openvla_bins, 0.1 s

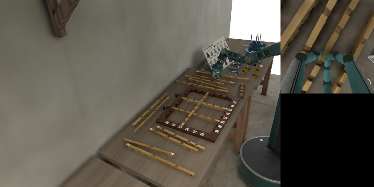R 663 -139 2082, -11 75 65, 58 -48 66, 8, tips 0 -23 153, 6 4 147, -6 4 148. Base. Camera 1072, -12 -84 -52

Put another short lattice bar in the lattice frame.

127 124 126 128 128 128 33 128 128 128 129 127 129 127 128 129 128 128 128
